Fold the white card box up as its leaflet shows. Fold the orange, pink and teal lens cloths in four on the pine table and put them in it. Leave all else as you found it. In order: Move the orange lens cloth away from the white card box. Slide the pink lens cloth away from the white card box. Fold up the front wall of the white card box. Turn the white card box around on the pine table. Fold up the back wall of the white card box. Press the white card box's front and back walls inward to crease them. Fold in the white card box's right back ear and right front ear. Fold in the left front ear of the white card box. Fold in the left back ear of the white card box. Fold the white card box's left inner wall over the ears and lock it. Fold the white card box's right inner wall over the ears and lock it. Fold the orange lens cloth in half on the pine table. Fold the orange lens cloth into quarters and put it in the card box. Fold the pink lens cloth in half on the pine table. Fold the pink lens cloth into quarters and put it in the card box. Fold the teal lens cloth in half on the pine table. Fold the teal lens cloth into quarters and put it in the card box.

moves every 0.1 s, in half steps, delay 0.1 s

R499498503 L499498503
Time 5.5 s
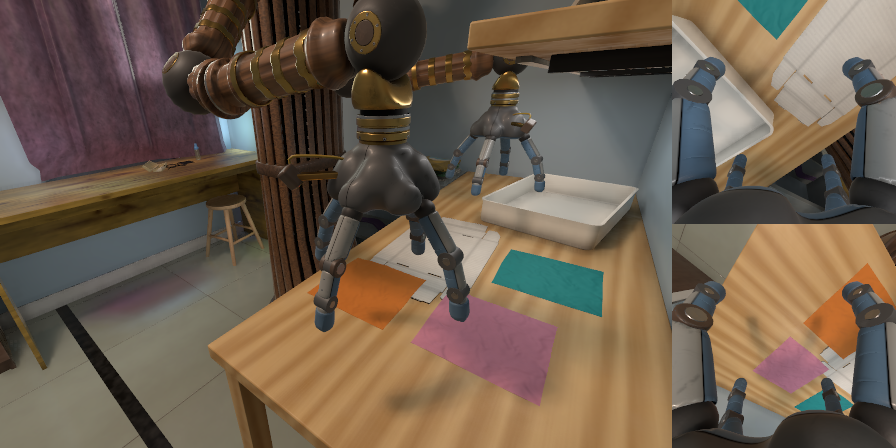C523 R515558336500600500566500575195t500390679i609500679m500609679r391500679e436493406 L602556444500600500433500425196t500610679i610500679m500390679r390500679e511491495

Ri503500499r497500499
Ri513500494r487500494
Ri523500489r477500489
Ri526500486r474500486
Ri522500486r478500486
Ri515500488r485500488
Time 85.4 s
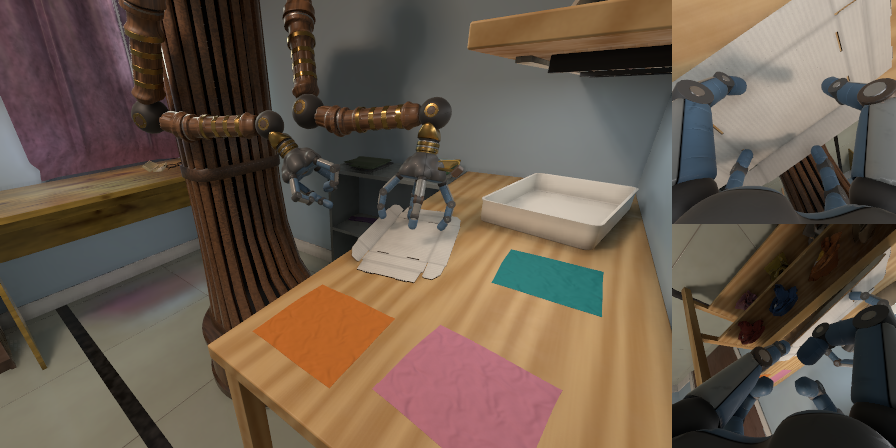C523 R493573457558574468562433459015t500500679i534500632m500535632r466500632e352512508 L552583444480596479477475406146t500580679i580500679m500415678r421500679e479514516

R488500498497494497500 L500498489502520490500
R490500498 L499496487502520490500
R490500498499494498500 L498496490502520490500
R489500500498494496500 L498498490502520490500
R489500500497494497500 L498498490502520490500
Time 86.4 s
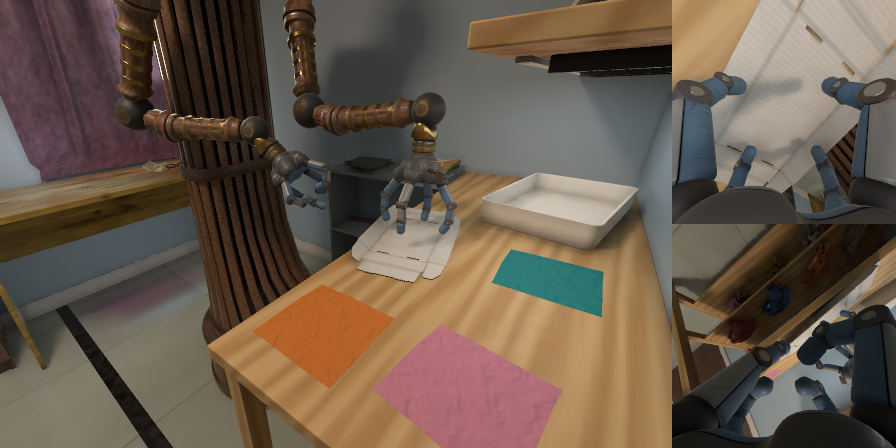C523 R488574456566570472563429469015t500500679i534500632m500535632r466500632e343509504 L551582438492599490438487422141t500580679i580500679m500420679r421500679e479514515

R491500499499494498500 L492498492502520490500
R491500499498494496500 L493500494503520492500
R488502498497496497500 L493500494503520497500
R489502500497496497500 L493502494503520497500
R491500499498494496500 L493504494503520497500
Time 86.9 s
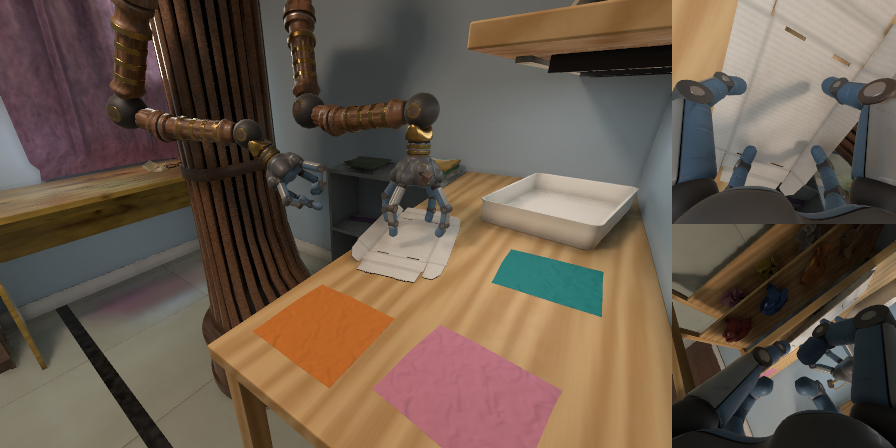C523 R486574455568568474562427473015t500500679i534500632m500535632r466500632e339507502 L549583436497600494424494436141t500580679i580500679m500420679r421500679e479514515

R491500499499494498500 L493506494502520499500
R493500499497496499500 L493506494502518499500
R493500499497496499500 L493508494503518497500
R492500501498496496500 L494508496503518497500
R492498501498496496500 L494508496502516499500
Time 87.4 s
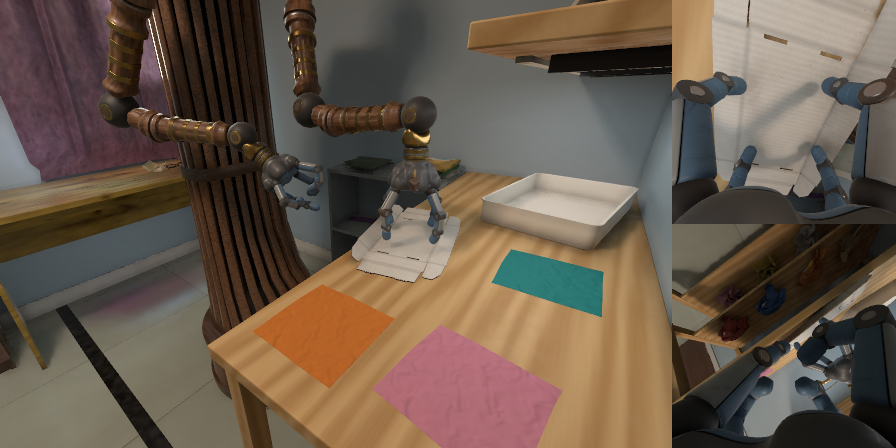C523 R484574455571566476562425477015t500500679i534500632m500535632r466500632e335506498 L548585434498600497413497450141t500580679i580500679m500420679r421500679e480513514

R492500501497496499500 L494510496502514499500
R494500501497496499500 L494510496501514497500
R494500501499496498500 L494508496501514497500
R494500501499496498500 L495506498502512499500
R496500500 L497506497502510499500
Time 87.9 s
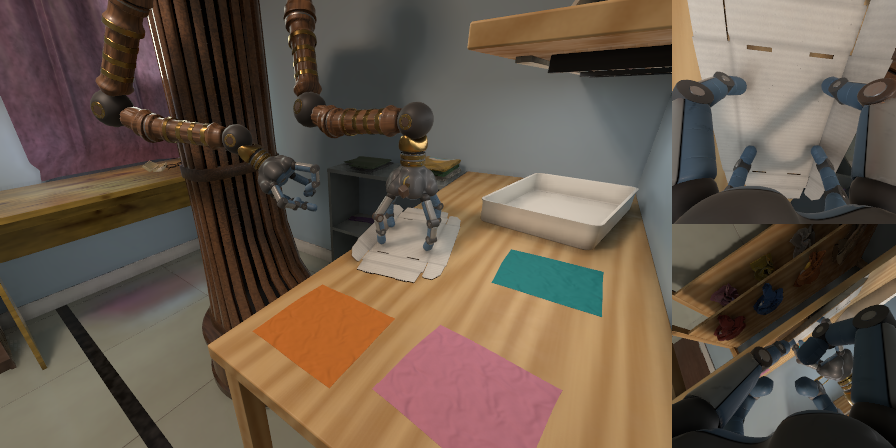C523 R482574454573565478562424481015t500500679i534500632m500535632r466500632e332505495 L546588432499600499407499462141t500580679i580500679m500420679r421500679e480513513

R498500501499498498500 L497504499502508499500
R499498503
R499498503
hold
hold
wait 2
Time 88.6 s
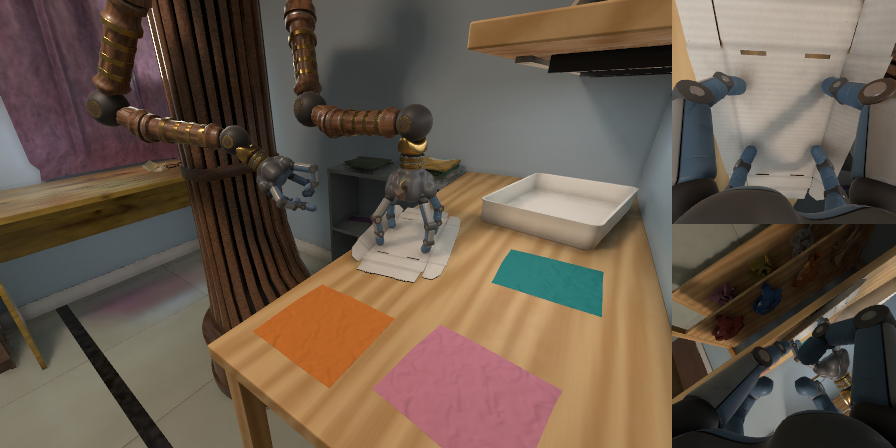C523 R482574454574564478561423481015t500500679i534500632m500535632r466500632e331505494 L546588432500600500406500465141t500580679i580500679m500420679r421500679e481512513

R500498504
Li500501500
Li500501499
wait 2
L501500502
L501504502i500499501
L499506503
L499508503
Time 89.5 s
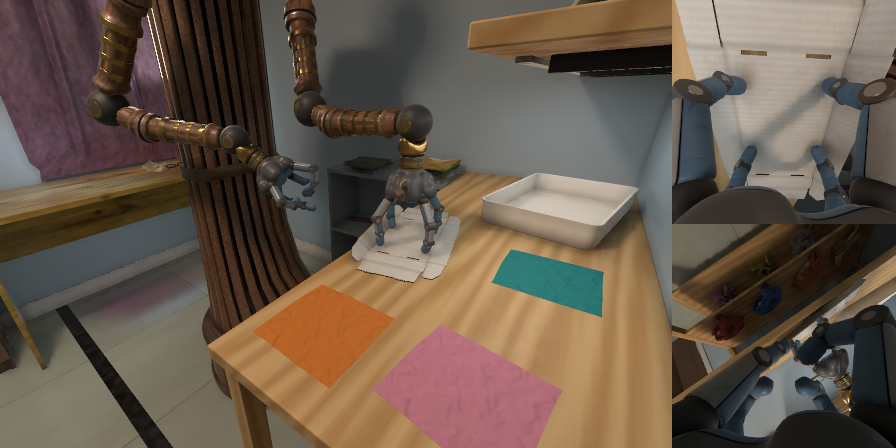C523 R481574454574564478561423481015t500500679i534500632m500535632r466500632e331505494 L546589432500600500406500465141t500580679i580500679m500420679r420500679e481512513

Lm500501500
hold
hold
Li501500500m501501500
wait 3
Lm501502500
hold
Lm502502500
Lr501501500
L501498502500500500500
L499488503i502500501
L500480504498498501500i501500501m499500500
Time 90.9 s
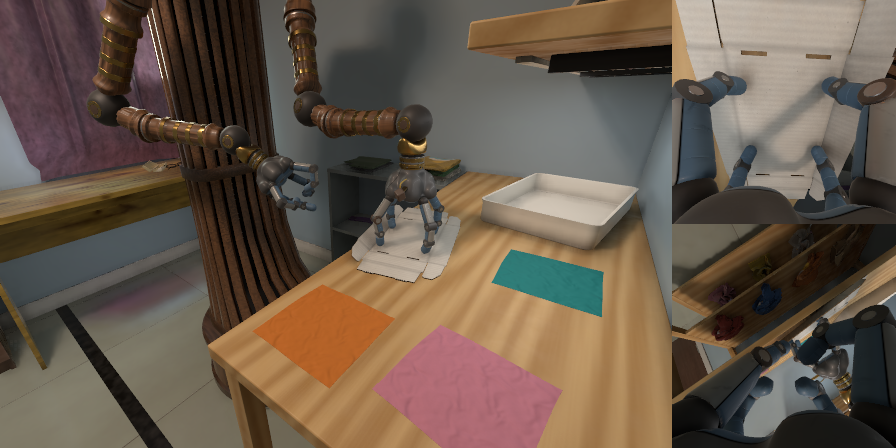C523 R482574454574564478561423481015t500500679i534500632m500535632r466500632e332505494 L546588432500600500406500465139t500580679i580500679m501421679r420500679e480512513

L500482504498492501500m499499500
L500488504500484500500i499500500r500499500
L500494504500478500500
L500496504500474500500
L501496506500474500500
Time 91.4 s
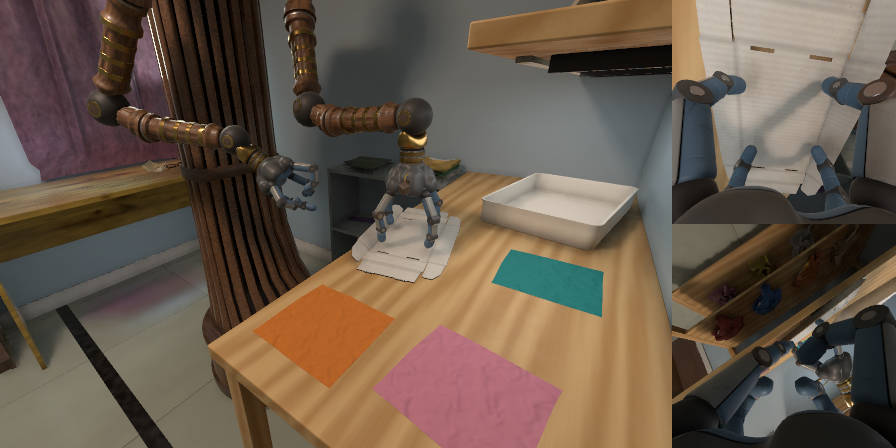C523 R482574454574564478561423481015t500500679i534500632m500535632r466500632e331505494 L546585432500600500412500453140t500580679i580500679m500421679r421500679e479513513

L501494506500474500500
L500496511500472500500
L501496513500472500500
L501496513500472500500
L501498513500472500500
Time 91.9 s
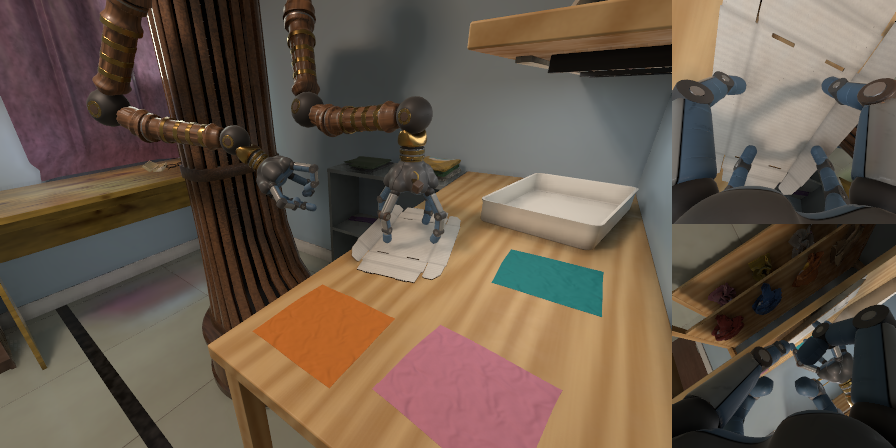C523 R482574454574564478561423481015t500500679i534500632m500535632r466500632e331505494 L547584434500600500427500432140t500580679i580500679m500421679r421500679e478513513

L502498514500474500500
L502498514500476500500
L501498513500476500500
L501500513498478501500
L501498513498482501500
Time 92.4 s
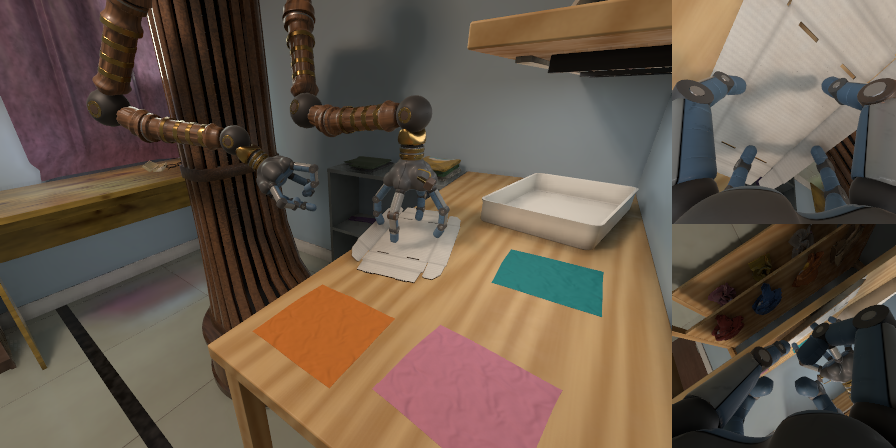C523 R482574454574564478561423481015t500500679i534500632m500535632r466500632e331505494 L547584437500600500446500416140t500580679i580500679m500421679r421500679e477514515

L502498510500486500500
hold
L500500504500498500500
hold
L501498502
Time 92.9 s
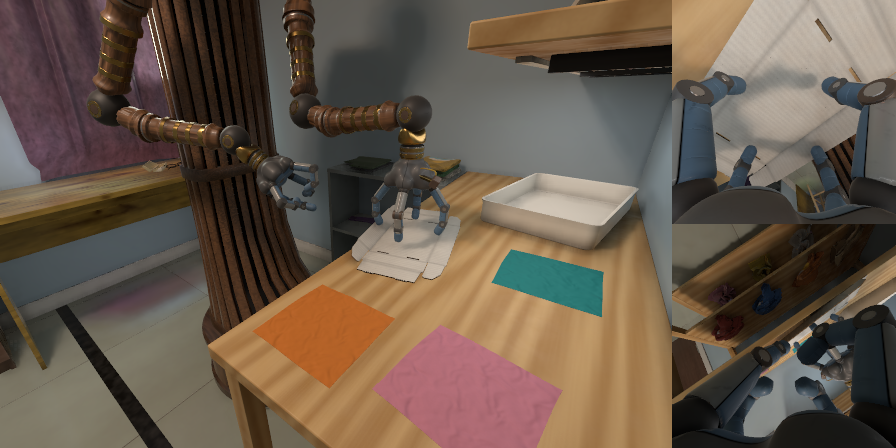C523 R482574454574564478561423481015t500500679i534500632m500535632r466500632e331505494 L547584439500600499453499411140t500580679i580500679m500421679r421500679e476514516

hold
Lt500512500i487500500m500489500r489500500
Lt500509501i486500501m500490500r485500498
L499498503t500508501i493500503m500491500r482500497
Lt500507500i485500499m500493500r483500496
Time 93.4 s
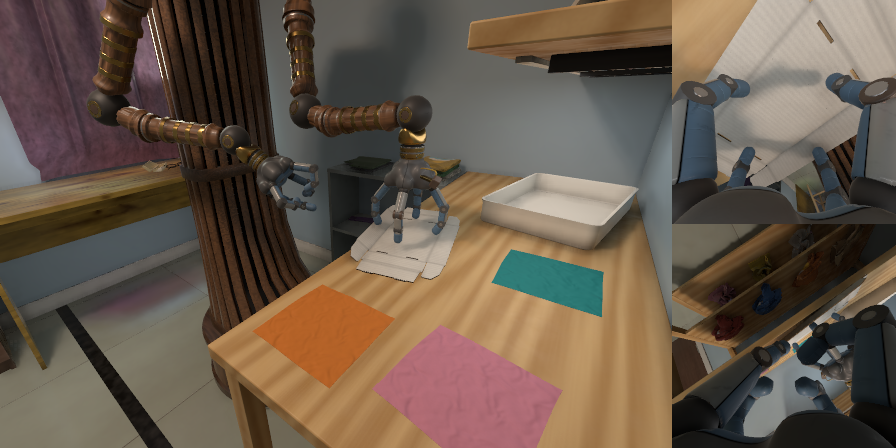C523 R482574454574564478561423481015t500500679i534500632m500535632r466500632e331505494 L547584439500600499453499412158t500589680i570500680m500412679r411500678e477514515

Lt500508500i483500498m500494500r483500496
Lt500508500i483500498m500494500r483501495
Lt500507500i483500496m500494500r483501494
Lt500507499i484500495m500495500r483501493
Lt500508499i484500495m500495500r487500495
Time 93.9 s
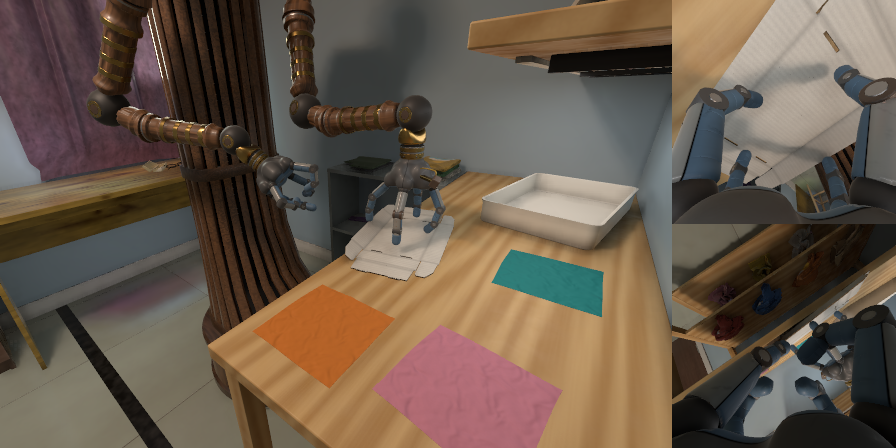C523 R482574454574564478561423481015t500500679i534500632m500535632r466500632e331505494 L547584439500600499453499412178t500601680i548500677m500403679r385501671e476514516

Lt500507499i484500494m500495500r490499496
Lt500504499i485500493m500495499r493499497
Li485500493m500496500r493500497
Lt500499500i487500494r494500498
Li488500495r495500498
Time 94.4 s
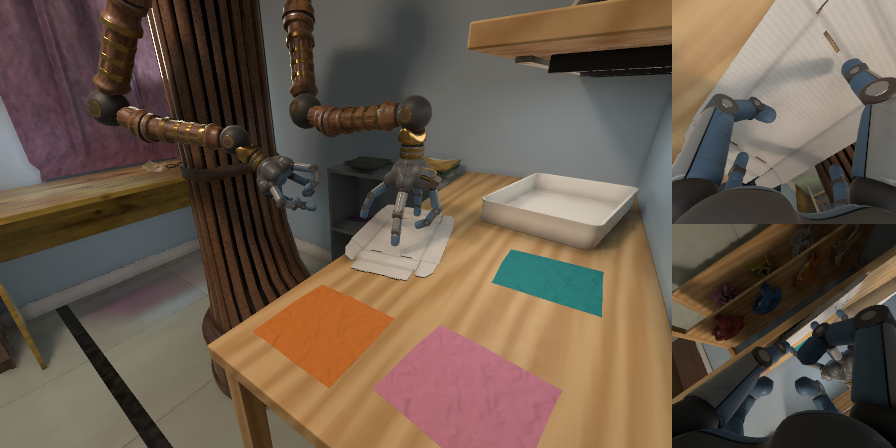C523 R482574454574564478561423481015t500500679i534500632m500535632r466500632e331505494 L547584439500600499453499412193t500608678i524500668m500396679r371500665e476514516

L495500504t500498501i489500495r495500498
L492500508i489500495r495500497
L491500508i490500495r495500497
L491500508i490500495r495500498
L491502510t500501500i490500494r496500498
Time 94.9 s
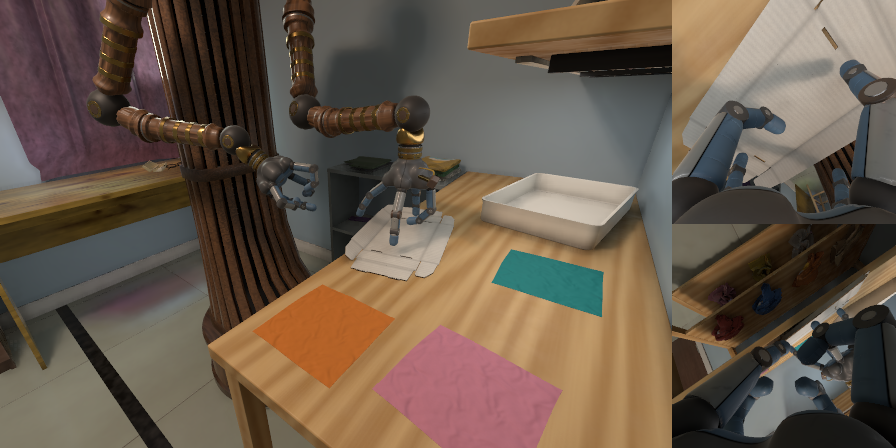C523 R482574454574564478561423481015t500500679i534500632m500535632r466500632e331505494 L546584440500600499453499412192t500606679i508500661m500395679r364500663e476515518

L491502510i490500494
L492504506500498500500i490500494
L495504504i491500494
L497506503i491500493
L499506503i491500493
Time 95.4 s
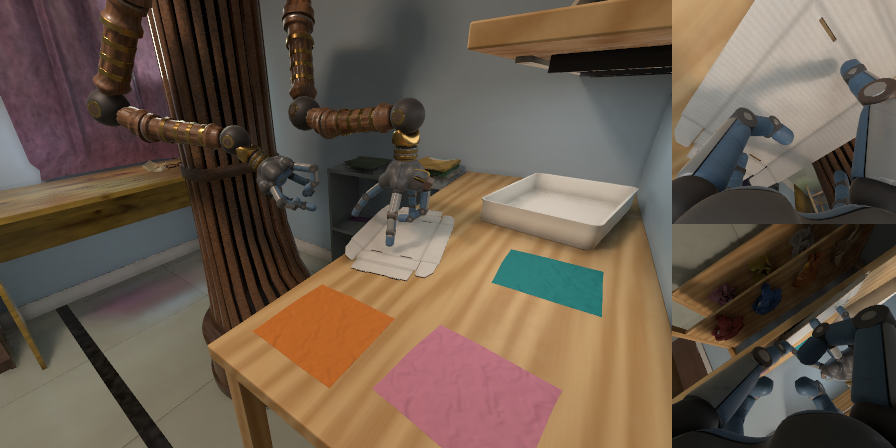C523 R482574454574564478561423481015t500500679i534500632m500535632r466500632e331505494 L544585441500600499454500411193t500607679i494500652m500395679r360500661e475516520

L499508503i491500493
L499508503t500501500i492500493
L499508503i492500492
L501506502i493500493
L501504502
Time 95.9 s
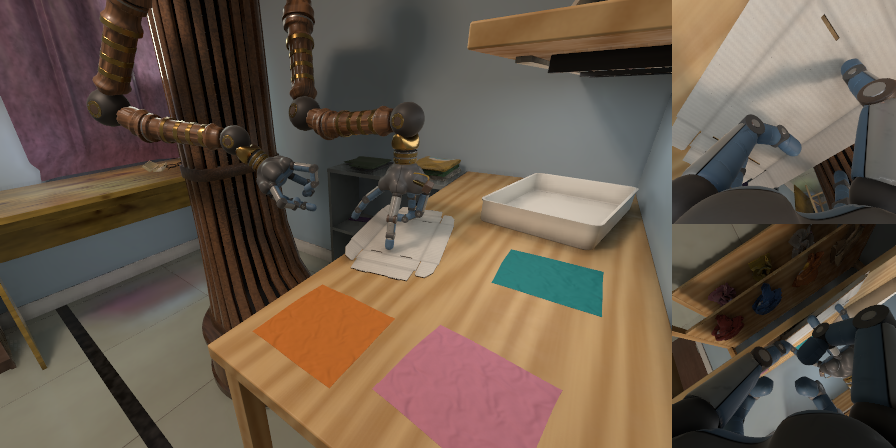C523 R482574454574564478561423481015t500500679i534500632m500535632r466500632e331505494 L544588441500600500454500411194t500608679i481500641m500395679r360500661e475516520

hold
hold
L499498503t500501500
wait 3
L500498504
hold
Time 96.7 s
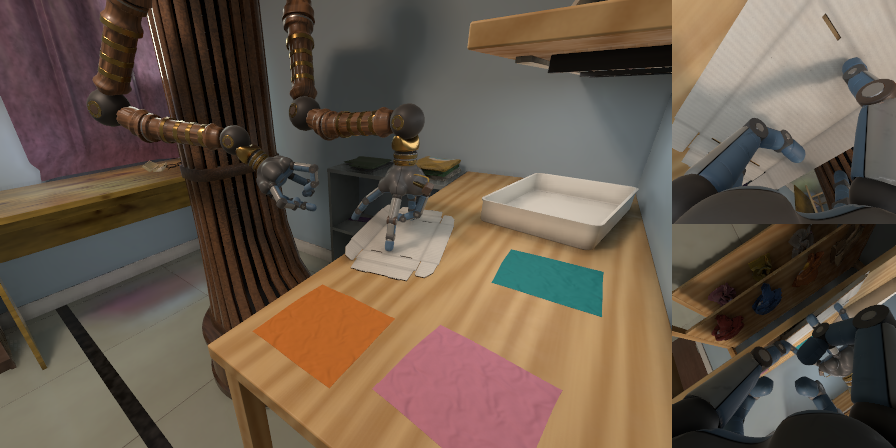C523 R482574454574564478561423481015t500500679i534500632m500535632r466500632e331505494 L544588441500600499454500411195t500610679i478500638m500395679r360500661e475516520

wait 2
L501500502
L501504502
L499506503
L499506503
L499506503t500502499m499501500
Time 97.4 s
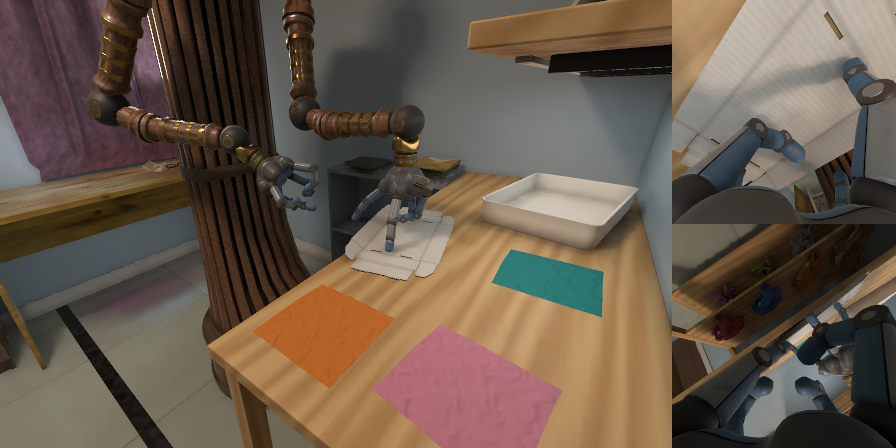C523 R482574454574564478561423481015t500500679i534500632m500535632r466500632e331505494 L544589441500600500454500411196t500610679i478500638m501395679r360500661e475516520

Lt500506497
Lt500509495m498503500
Lt500511495
L501504502t500504498m497504501
Lt500494503m496505502
